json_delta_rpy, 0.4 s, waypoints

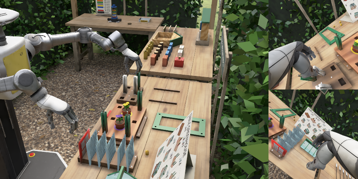R 563 -441 301, 0 0 -100, 100 1 0, 68, tips 12 9 134, 25 93 136, 6 93 136, -11 93 132. L 724 290 217, 0 0 -100, -99 11 0, 42, tips 14 -21 134, 25 -80 135, 7 -79 135, -11 -80 131. Base. Camera 976 -1226 926, -14 86 -48, 99 15 -1

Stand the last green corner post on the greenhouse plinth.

{"right": {"position": {"x": 0.1, "y": 0.4, "z": 0.6}, "thumb": {"thumb_x": -0.1, "thumb_y": 0.1, "thumb_z": 0.0}, "index": {"index_x": 0.0, "index_y": 0.1, "index_z": 0.0}, "middle": {"middle_x": 0.0, "middle_y": -0.1, "middle_z": 0.0}, "ring": {"ring_x": 0.0, "ring_y": -0.7, "ring_z": 0.0}}, "left": {"position": {"x": 23.8, "y": 112.2, "z": -7.5}, "rotation": {"roll": -0.1, "pitch": 0.1, "yaw": -0.1}, "thumb": {"thumb_x": 0.2, "thumb_y": -0.1, "thumb_z": 0.0}, "index": {"index_x": 0.0, "index_y": 0.3, "index_z": 0.3}, "middle": {"middle_x": 0.0, "middle_y": -0.1, "middle_z": 0.0}, "ring": {"ring_x": 0.0, "ring_y": -0.1, "ring_z": 0.0}}, "base": {"forward": -0.1, "left": 0.0, "turn_left": 0.0}}
